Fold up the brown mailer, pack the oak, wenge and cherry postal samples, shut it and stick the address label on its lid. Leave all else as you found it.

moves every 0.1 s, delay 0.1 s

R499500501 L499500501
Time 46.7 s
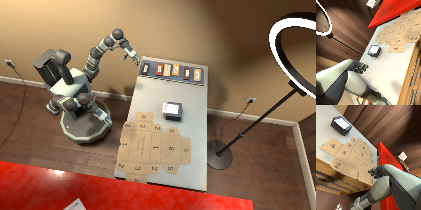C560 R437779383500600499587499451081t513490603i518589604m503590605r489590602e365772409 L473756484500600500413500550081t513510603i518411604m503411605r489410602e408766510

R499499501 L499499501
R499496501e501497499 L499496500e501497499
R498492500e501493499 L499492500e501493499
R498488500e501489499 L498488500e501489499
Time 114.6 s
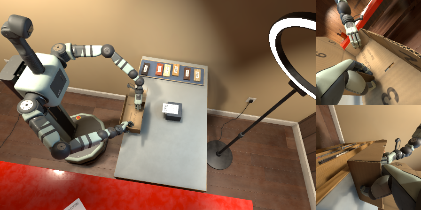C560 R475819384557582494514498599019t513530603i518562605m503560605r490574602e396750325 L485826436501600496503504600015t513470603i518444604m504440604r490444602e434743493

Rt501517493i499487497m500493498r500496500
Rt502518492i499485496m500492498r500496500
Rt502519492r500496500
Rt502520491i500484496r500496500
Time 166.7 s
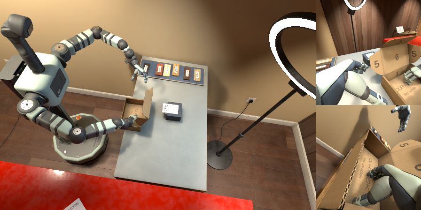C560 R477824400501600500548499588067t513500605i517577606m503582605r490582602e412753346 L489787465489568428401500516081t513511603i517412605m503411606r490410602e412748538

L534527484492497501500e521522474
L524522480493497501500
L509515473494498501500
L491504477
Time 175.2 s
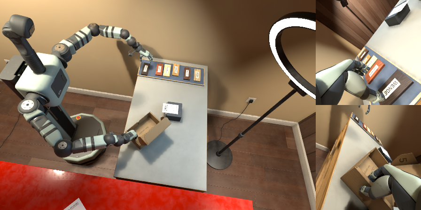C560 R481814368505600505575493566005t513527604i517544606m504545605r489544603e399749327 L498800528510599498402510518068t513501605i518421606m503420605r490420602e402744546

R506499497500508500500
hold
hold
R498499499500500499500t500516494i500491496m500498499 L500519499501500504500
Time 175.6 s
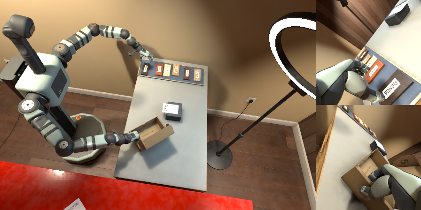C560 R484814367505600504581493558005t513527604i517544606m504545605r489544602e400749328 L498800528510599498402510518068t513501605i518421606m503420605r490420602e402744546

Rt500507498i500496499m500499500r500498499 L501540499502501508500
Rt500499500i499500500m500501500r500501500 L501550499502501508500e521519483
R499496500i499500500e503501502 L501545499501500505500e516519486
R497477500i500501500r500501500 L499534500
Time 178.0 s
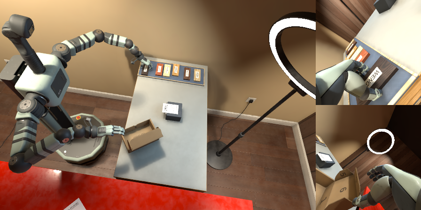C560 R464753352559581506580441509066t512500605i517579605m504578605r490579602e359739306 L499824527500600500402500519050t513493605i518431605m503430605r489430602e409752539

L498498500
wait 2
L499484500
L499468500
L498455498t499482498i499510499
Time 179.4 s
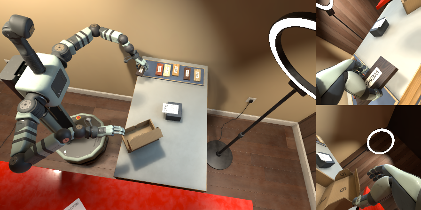C560 R464753351559581506580441509066t512500605i517579605m504578605r490579602e359739306 L490800503503600498406504534050t513493605i517431605m503430605r489430602e405744544

L479498443499510498500e510504492
L479499444498510498500
L478499444498510498500
L479498444499510498500
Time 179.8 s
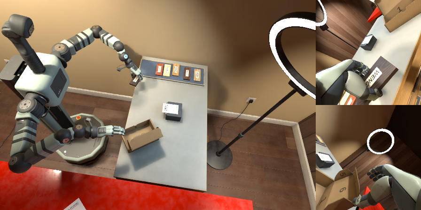C560 R464753351559581506580441509066t512500605i517579605m504578605r490579602e359738306 L480800476506600496412507548050t513493605i517431605m503430605r489430602e410745539

L479497443499510498500
L479498443499510499500e523505475
L479498444499510499500e524505474
L478499445499510498500e523502471
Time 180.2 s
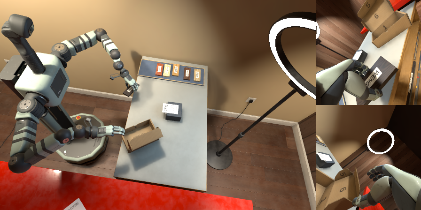C560 R464753351559581506580441509066t512500605i517579605m504578605r490579602e359739306 L471800451507600494421510560050t513493605i517431605m503430605r489430602e419746529

L479498445498510498500e521501467
Re502500500 L479498444498510498500t498482498i500510499m501506499e521502463
L480498448499509498500e520503464
L487499467
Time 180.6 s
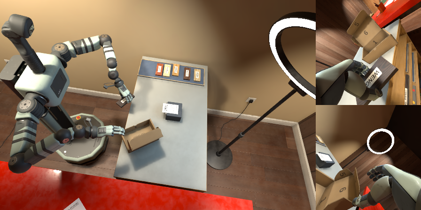C560 R464753351559581506580441509066t512500605i517579605m504578605r490579602e359739306 L463799427509599490431513571050t512493605i517431605m503430605r489430602e428746515

L495498488499502499500
hold
hold
hold
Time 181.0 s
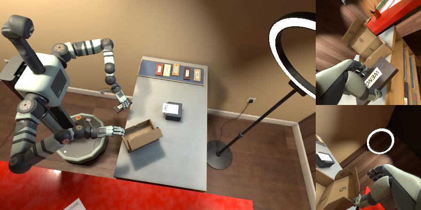C560 R464753351559581506580441509066t512500605i517579605m504578605r490579602e359739306 L461799421510599490433514573050t512493605i517431605m504430605r489430602e429747513

Lt501482498r501503499
L500500501
hold
hold
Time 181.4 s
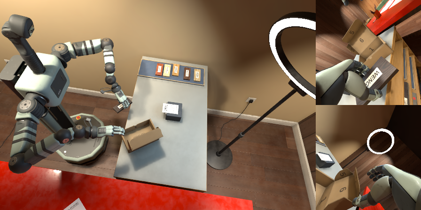C560 R464753351559581507580441509066t512500605i517579605m504578605r490579602e359739306 L461799421510599489433514573050t512493605i517431605m504430605r490430602e429747513

hold
B502502496
B509508484
B519517467
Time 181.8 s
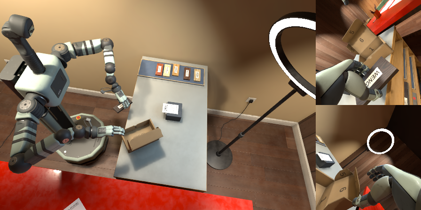C560 R463753350559581506580441509066t512500605i517579605m504578605r490579602e358739306 L461799421510599489434514573050t512493605i517431605m504430605r490430602e432747512

B529525451
R504501504 L504502503500500501500 B536530440
L503501503 B540533434
B541534431
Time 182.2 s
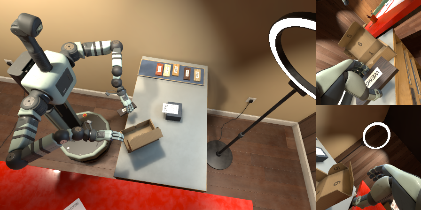C560 R464753343559581499581441499066t512500605i517579605m504578605r490579602e355739311 L471799413508599488443514581050t512493605i517431605m504430605r490430602e451747507

B539532433
Lt502482498m500505499 B534528442
B526522455
B517514470
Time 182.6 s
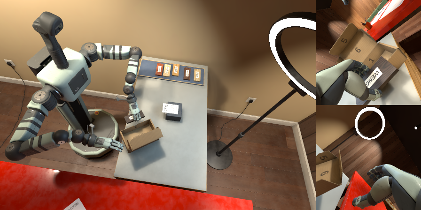C560 R463753329557581486579441482066t512500605i517579605m504578605r490579602e348739322 L484799397505599487462514591050t513493605i517431605m504430605r490430602e486747492

B507506487
hold
hold
hold
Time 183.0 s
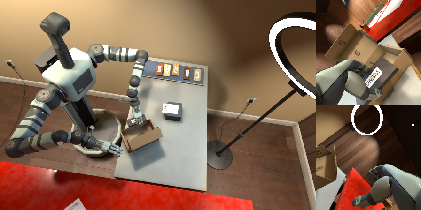C560 R462753327557581484578441479066t512500605i517579605m504578605r490579602e347739323 L485799393505599487465514593050t514493605i517431605m504431605r490431602e490747489

hold
L502501501
hold
Lt499482498r500502500
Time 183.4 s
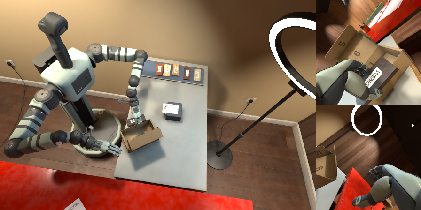C560 R462753326557581484578441479066t512500605i517579605m504578605r490579602e348739323 L486799393505599487465514593050t514493605i517431605m504431605r490431602e490747489

hold
hold
hold
L508506478503499501500
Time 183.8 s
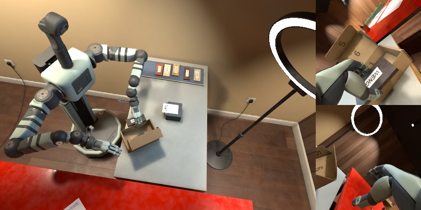C560 R462753326557581484578441479066t512500605i517579605m504578605r490579602e348739323 L485799393505599487465514593050t513493605i517431605m504430605r490430602e490747489

L516514457506497503500
L515524455507497503500
L511533467506498502500
L507542481505499501500e491521471
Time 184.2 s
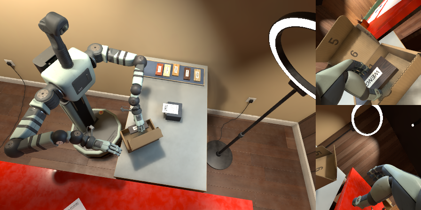C560 R462753326557581484578441479066t512500605i517579605m504578605r490579602e348739323 L490805380502600494462506592050t513493605i517431605m504430605r490430602e488747473

L504545491503500501500e491526480
L502535498502500501500
L500520500t500486499i500507499m500504500r500502500
L499508501t500495500i500502500m500501500r500501500
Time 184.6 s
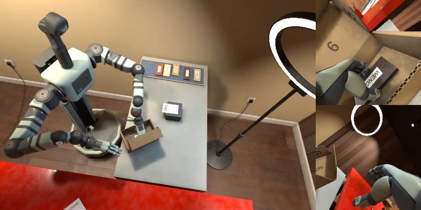C560 R462753327557581484578441479066t512500605i517579605m504578605r490579602e348739323 L492823374499600500461500592050t513493605i517431605m504430605r490430602e485756464

L499502501t500501500i500499500m500499500r500499500
hold
Li500499500m500499500r500499500
Lt500501500i500499500m500499500r500499500
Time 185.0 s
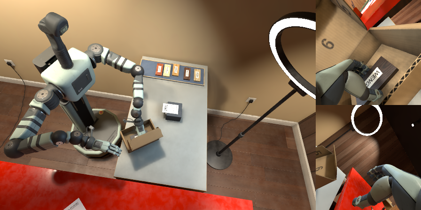C560 R462753326557581484578441479066t512500605i517579605m504578605r490579602e348739323 L492825374500600500461500592053t513495605i518429605m503429605r490429602e485756464

Lt500503500i500497500m500497500r500497500
Lt500506500i500493500m500493500r500492500
Li500493500m500493500
Lt500503500r500495500
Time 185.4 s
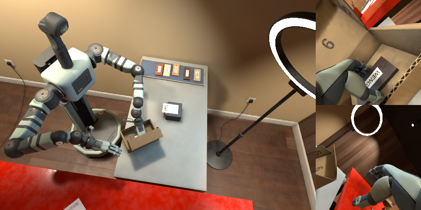C560 R462753326557581484578441479066t512500605i517579605m504578605r490579602e348739323 L492825374500600500461500592063t513499605i518424605m503424605r490424602e485756464

hold
hold
L499483502
L498465503499500500500
L497452506498500499500e506478509
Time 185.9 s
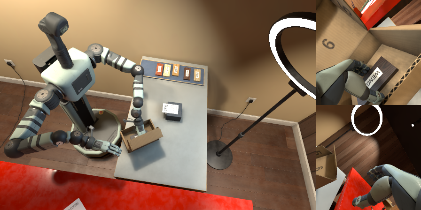C560 R462753326557581484578441479066t512500605i517579605m504578605r490579602e348739323 L492823374500600500461500592067t513501605i518421605m503421605r490421602e485755464

L495450512497501498500e506478514
L492455525495501498500e508483529
L489466538493502498500t500499500i500501500
L491477548493501498500t500496500i500503500m500501500
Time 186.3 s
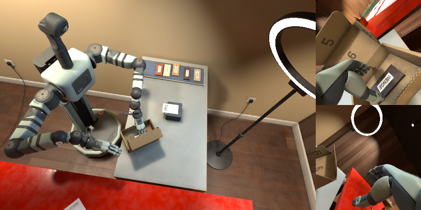C560 R462753326557581484578441479066t512500605i517579605m504578605r490579602e348739323 L490801381502600494462507592067t513501605i518421605m503421605r490421602e489745478

L498485553494498498500t500499500i500501500
L510492553497494499500i500499500e499501554
L520498552499491500500e494502550
L526501552501489501500e492502548
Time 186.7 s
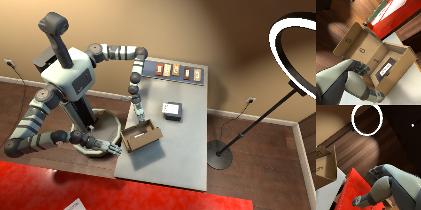C560 R462753327557581484578441479066t512500605i517579605m504578605r490579602e348739323 L491796400506599487459514590065t513499605i518422605m503422605r490421602e489745496

L528501552501488501500
L529501552501488500500
L528502553500488500500
L528501552500488500500
